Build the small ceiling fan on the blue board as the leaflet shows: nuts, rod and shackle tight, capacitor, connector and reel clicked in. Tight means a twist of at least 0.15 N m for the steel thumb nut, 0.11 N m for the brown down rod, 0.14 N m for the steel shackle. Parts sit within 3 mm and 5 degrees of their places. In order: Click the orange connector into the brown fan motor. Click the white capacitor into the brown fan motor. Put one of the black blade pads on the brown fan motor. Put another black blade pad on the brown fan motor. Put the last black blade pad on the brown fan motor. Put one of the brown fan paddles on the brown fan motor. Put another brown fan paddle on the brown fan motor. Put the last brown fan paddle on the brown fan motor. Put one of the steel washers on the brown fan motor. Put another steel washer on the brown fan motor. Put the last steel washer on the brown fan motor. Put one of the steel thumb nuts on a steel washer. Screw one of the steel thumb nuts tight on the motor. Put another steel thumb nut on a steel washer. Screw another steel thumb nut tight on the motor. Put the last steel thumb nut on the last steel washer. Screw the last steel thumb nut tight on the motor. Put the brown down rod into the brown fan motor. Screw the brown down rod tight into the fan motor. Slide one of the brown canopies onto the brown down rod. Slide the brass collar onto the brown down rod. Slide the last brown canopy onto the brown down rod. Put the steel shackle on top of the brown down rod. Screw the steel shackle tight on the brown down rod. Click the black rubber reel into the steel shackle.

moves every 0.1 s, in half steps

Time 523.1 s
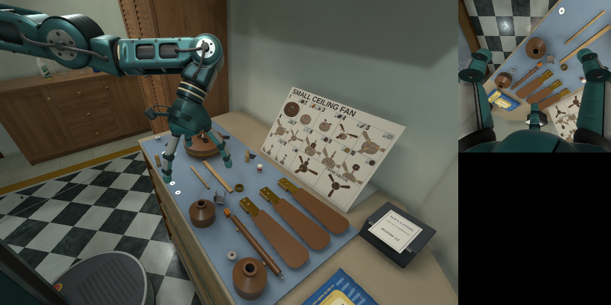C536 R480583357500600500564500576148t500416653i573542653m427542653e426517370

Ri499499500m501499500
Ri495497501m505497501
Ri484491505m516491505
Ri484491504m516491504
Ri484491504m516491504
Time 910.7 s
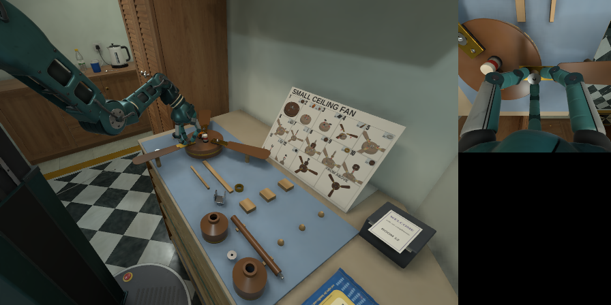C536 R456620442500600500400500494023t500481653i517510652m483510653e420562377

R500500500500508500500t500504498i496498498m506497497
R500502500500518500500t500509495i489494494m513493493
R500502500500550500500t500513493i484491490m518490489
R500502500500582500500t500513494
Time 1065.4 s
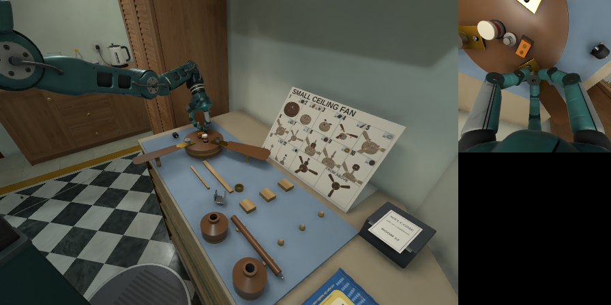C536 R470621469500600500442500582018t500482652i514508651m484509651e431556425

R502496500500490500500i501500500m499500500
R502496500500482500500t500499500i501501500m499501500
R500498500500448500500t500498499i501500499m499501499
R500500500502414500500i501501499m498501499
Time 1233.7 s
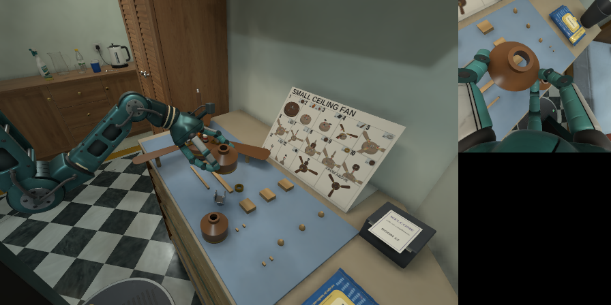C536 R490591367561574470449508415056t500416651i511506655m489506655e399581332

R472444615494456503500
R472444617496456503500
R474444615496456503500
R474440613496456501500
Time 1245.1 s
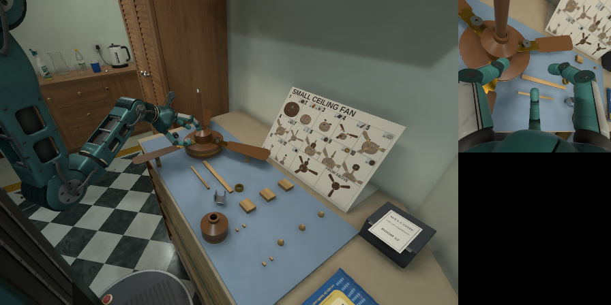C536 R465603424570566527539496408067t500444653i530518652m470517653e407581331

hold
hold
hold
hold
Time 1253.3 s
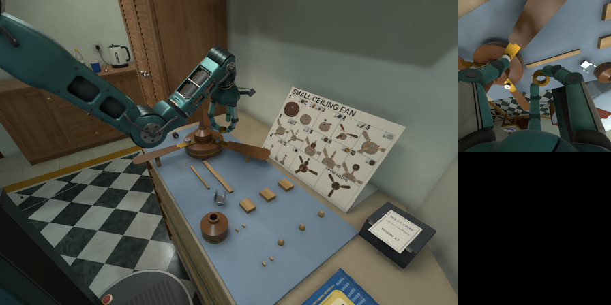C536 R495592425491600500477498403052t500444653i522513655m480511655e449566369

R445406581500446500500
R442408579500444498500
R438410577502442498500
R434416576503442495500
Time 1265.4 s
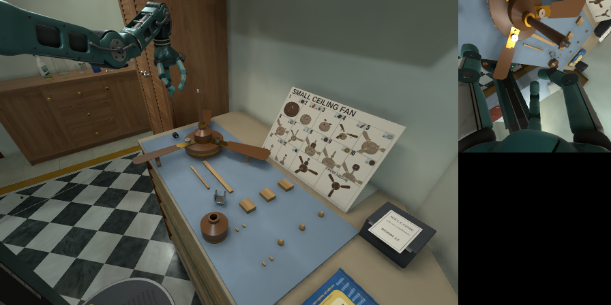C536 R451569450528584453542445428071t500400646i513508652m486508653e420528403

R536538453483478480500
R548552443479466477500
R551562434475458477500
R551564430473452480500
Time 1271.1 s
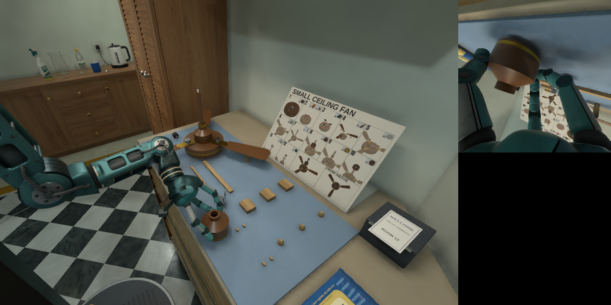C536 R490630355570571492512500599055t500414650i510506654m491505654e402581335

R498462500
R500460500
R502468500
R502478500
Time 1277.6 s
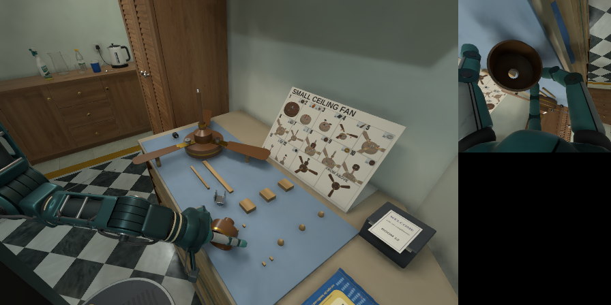C536 R487630339527578557410500543076t500400645i517510652m483510653e391581329

R498502502508500497500
hold
R500500500
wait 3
R498500500
R496500501500498500500
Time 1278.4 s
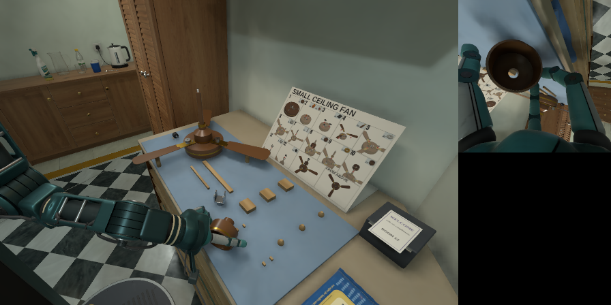C536 R487630339527576558410500543076t500400645i517510652m483510653e391581329

R494500501
R496500501500498500500
hold
hold
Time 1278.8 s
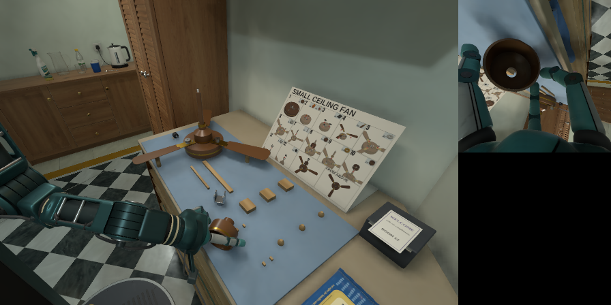C536 R486630339527576559409500542076t500400645i517510652m483510653e391581329

Rt500511505i495497500m505497500
hold
Rt500511504i495497500m505497500
R498500500t500511503i495497500m506497499
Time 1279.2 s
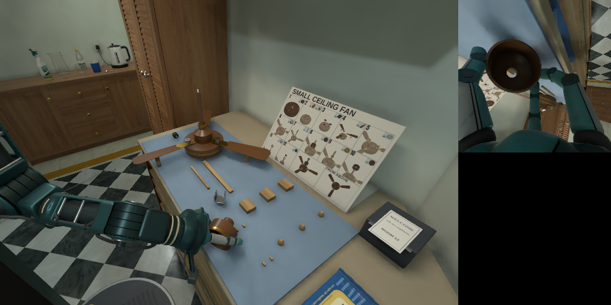C536 R486630339527576559409500542064t500410650i514508653m487507653e391581329

Rt500514504i495497500m506497500
Rt500517504i495497500
Rt500520504i495497500m506496499
Rt500523505i493496499m509495497
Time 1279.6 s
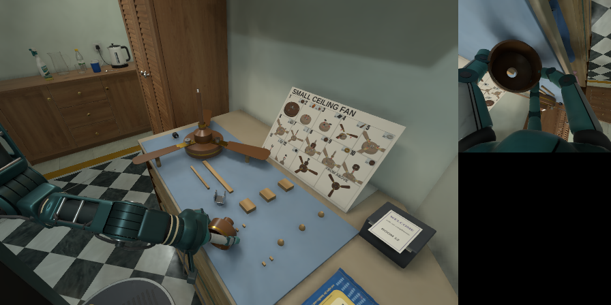C536 R486630339527576559409500542059t500417651i514508655m488507655e390581329

Rt500524505m510494496
Rt500524504i492496497m510494495
hold
hold
R500498500
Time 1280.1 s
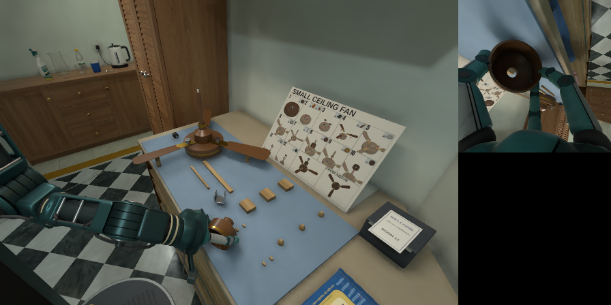C536 R486629339527576559409500542058t500418651i514508657m488507656e390581329

R500492500
R502476500
R502464500
R500462500
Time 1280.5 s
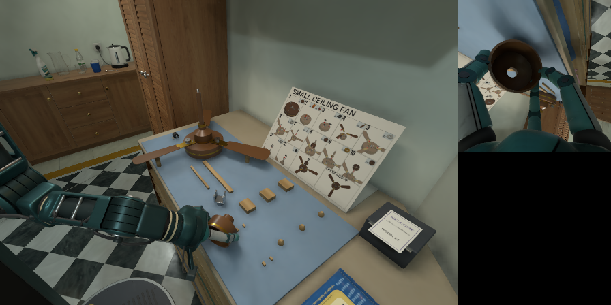C536 R486626339527577559409500542058t500418651i514508657m488507656e390581329

R500470500
R500484500
R500494502
hold
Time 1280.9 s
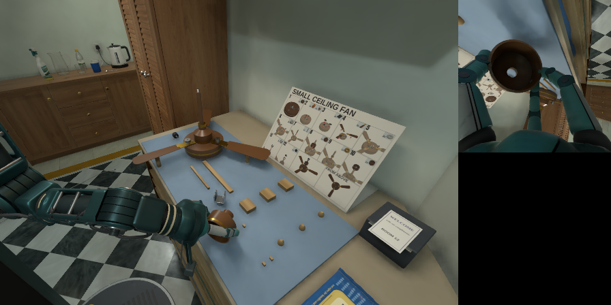C536 R486621339527577559409499542058t500418651i514508657m488507656e391581329

hold
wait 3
R497494508507504503500
R493488519513510506500
R487478536524518515500
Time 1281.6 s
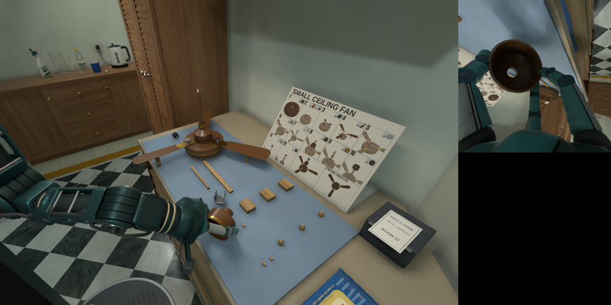C536 R485620341527574561411495545058t500418651i514508657m488507656e390581329

R481468553535526521500
R478458572546528528500
R477454582555528535500
R480450588558524540500
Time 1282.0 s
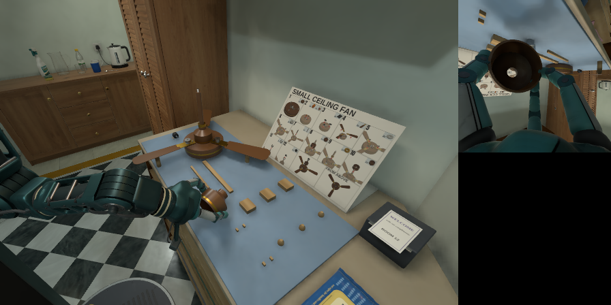C536 R481611356528557577425463554058t500418651i514508657m488507656e387581329

R483448591559518544500
R487444593557514548500
R489444594554510553500
R491444594548510556500
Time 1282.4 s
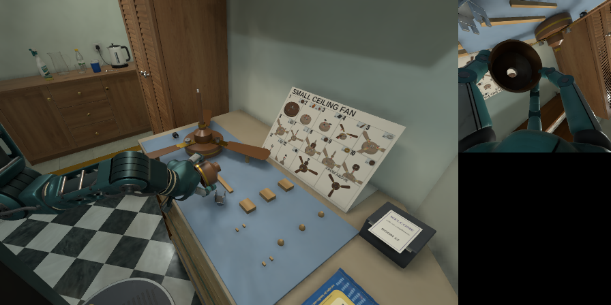C536 R478601374523533591448425541058t500418651i514508657m488507656e391581328

R497444593543510559500
R501444591537512563500
R505446590532512566500
R507450590524514567500
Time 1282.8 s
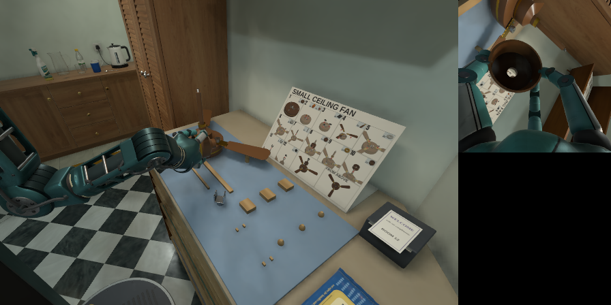C536 R477587396522514597496401515058t500418651i514508657m488507656e402581330

R509450590518518568500
R508450588512520567500
R508450586507520566500
R506446582501520566500
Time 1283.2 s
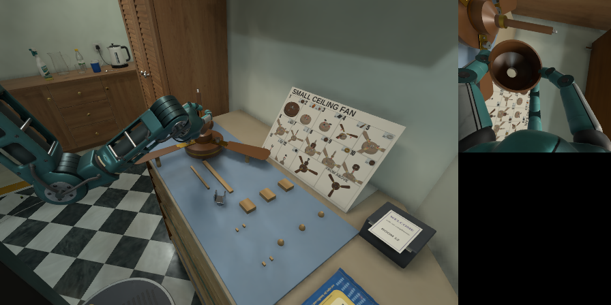C536 R479577415529517594544410502058t500418651i514508657m488507656e415578337

R505442576497522565500
R504436570493524564500
R501434564491526564500
R499434563489530562500
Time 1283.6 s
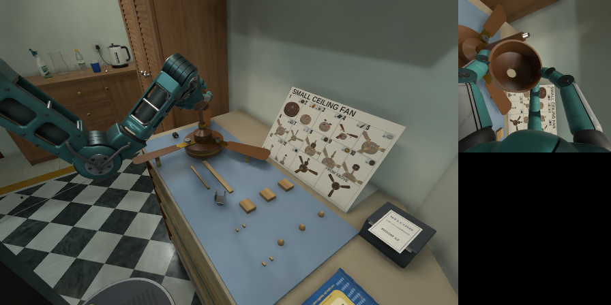C536 R480564430533536587580441494058t500418651i514508657m488507656e429571350

R499442561487530562500
R499460561488530560500
R500478559488530556500
R501496546490524544500
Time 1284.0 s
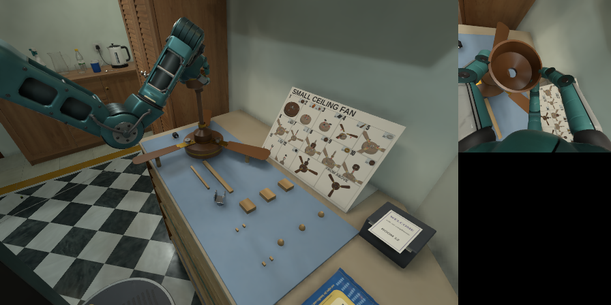C536 R480556443531558575595479478058t500418651i514508657m488507656e438560363

R501508532494514529500
R500512516498508514500
R501510504
R500506498500500500500
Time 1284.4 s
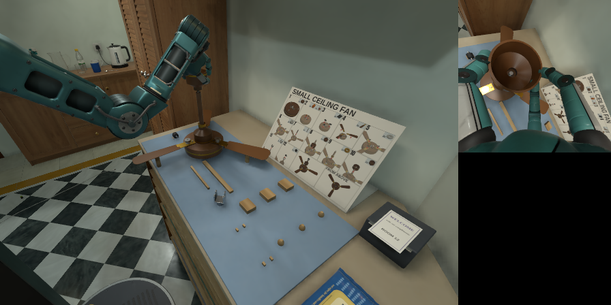C536 R480558447528564571595491471058t500418651i514508657m488507656e439558366

hold
hold
hold
hold
R500506500
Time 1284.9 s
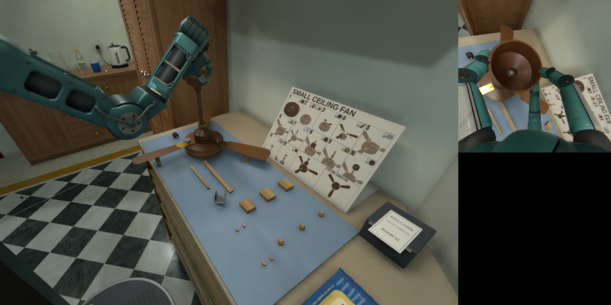C536 R480558447528564571595491471058t500418651i514508657m488507656e439558366

R500510502
R500514502
R498514500
R498512500
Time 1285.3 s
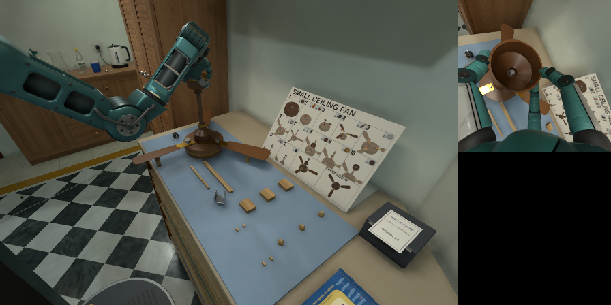C536 R480561447527564571595491471058t500418651i514508657m488507656e438559366

R500506500
R500502500
hold
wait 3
R500504500
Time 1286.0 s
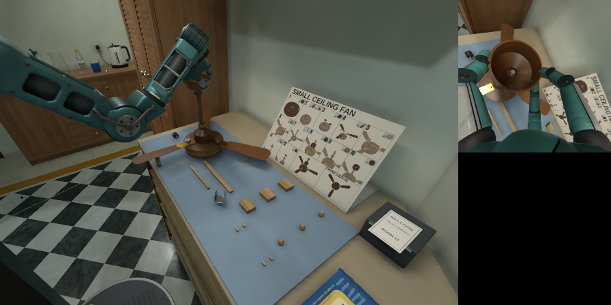C536 R479562447528564571595491471058t500418651i514508657m488507656e438559365

R500512500
R500528500
R500540500
R500554498
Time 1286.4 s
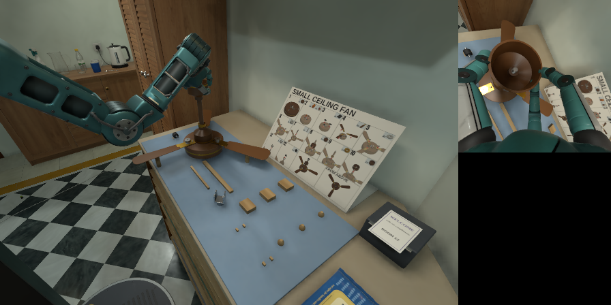C536 R479569448527564571595491471058t500418651i514508657m488507656e436561364

R500560498
R500566500
R500564500
R498562500
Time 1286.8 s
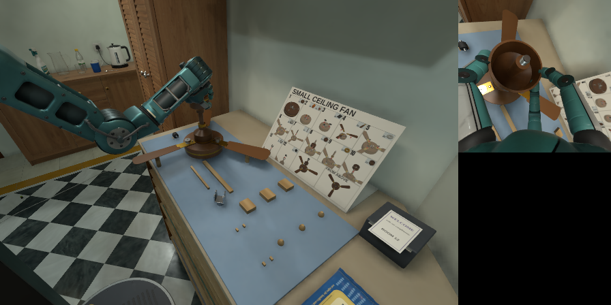C536 R479581448527564571595491471058t500418651i514508657m488507656e433564361

R500554500
R500544500
R500534498
R500528498
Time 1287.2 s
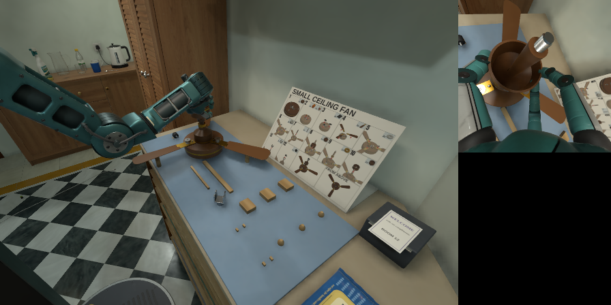C536 R479592447527564572595491471058t500418651i514508657m488507656e431566360

R500522500
R500516500
R500508500
hold
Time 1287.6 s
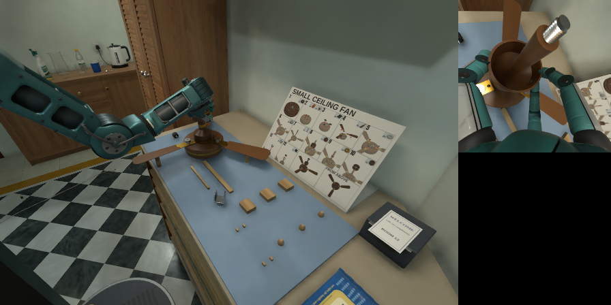C536 R479594447528564572595491471058t500418651i515508657m488507656e431567359

hold
R500502500t500506503i505503500m498501500
Rt500497500m496502500
Rt500498501m495503501
Rt500498500
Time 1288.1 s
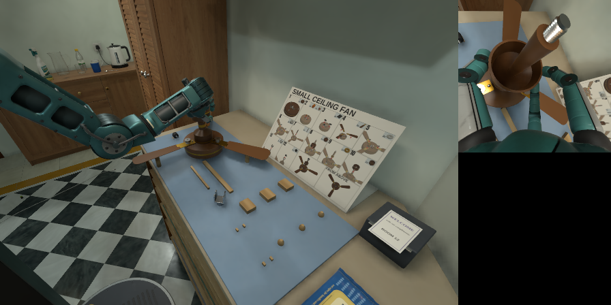C536 R479594447527564572595491471065t500416651i518511657m485509656e431567359

Rt500497500i502501500
Rt500494499m502499500
Rt500494498m502499499
Rt500493497m500500498
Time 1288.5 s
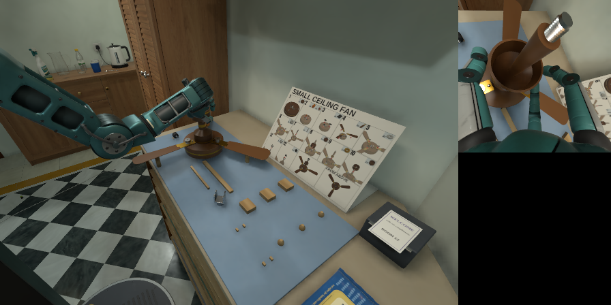C536 R479595447527564571595491471072t500409650i521512657m484509656e431567359

Rt500493497
Rm500500498
Rt500496498m500500499
Rt500498499m500500498
hold
R498496498
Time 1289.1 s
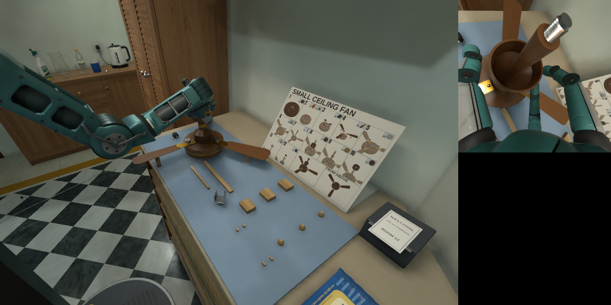C536 R479594447528564571595491471077t500401646i521512657m484509653e431567359

R497490494
R496482486t500501501m499501500
R494472483
R491464477502502500500
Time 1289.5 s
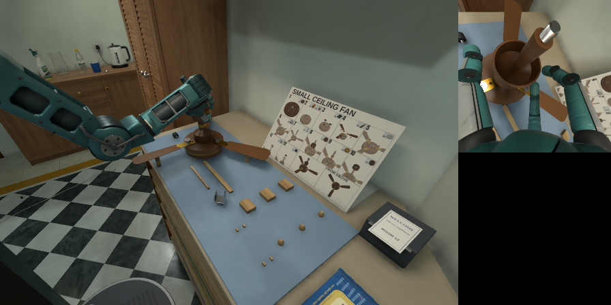C536 R479591445528564571595491471078t500402647i521512657m483510653e430567358

R490458473
R490452469
R490448469
R490460475
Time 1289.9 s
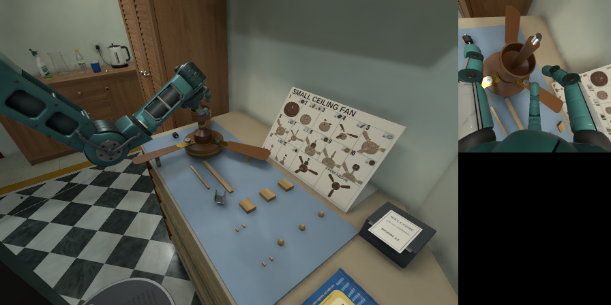C536 R476581439528564572595491470078t500402647i521512657m483510653e429569355

R494474483
R497488492
hold
hold
Rt500505502i505503499m497502500
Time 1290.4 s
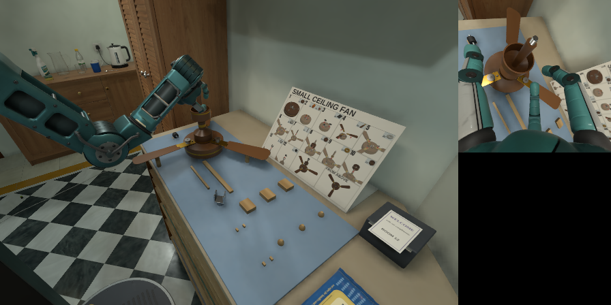C536 R475577437528564572595491470078t500402647i521512657m483510653e429569355

Rt500509505
Rt500513506i503502499
Rt500512505i499499498
Ri497498498
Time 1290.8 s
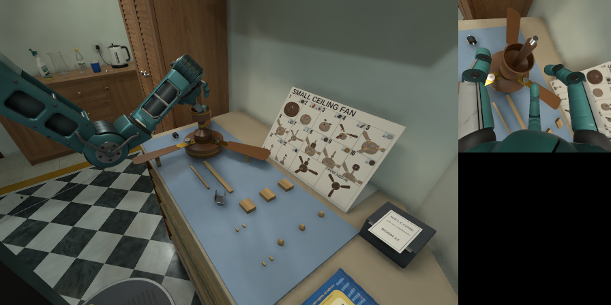C536 R475577437528564572595491471075t500413653i524514656m480511653e429569355

Rt500507502i497498498
Rt500507501i498499498
Rt500506501
Rt500507500
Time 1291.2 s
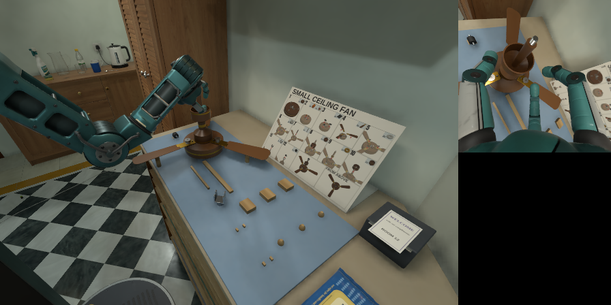C536 R475577437528564572595491471065t500424655i521512653m480512653e429569355

Rt500508501
Rt500508500
Rt500508500
R500500498t500510499
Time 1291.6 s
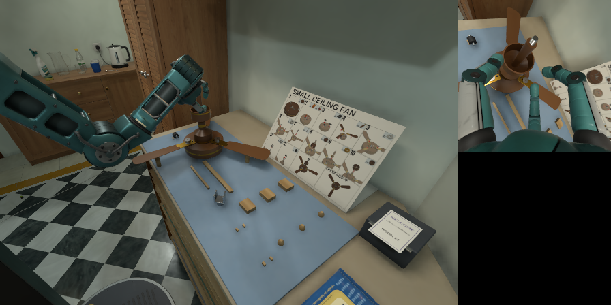C536 R475577437528564572595491471059t500433656i521512652m480512653e429569355

R503506493499494494500t500510499
R506514487498488484500t500510498
R509530475494480469500t500510497
R509544460492472455500
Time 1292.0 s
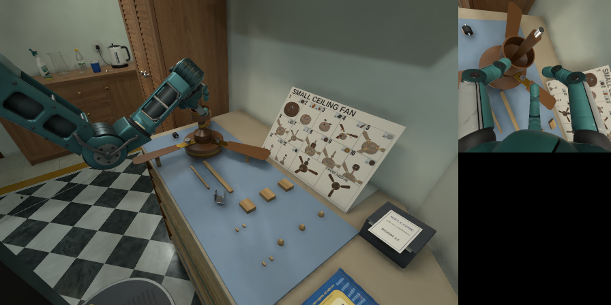C536 R476579435529562573596483476051t500446654i521512652m480512653e428570353

R503554447490462447500t500504499
R497562438488456443500
R491560439488452441500
R488554443488450441500
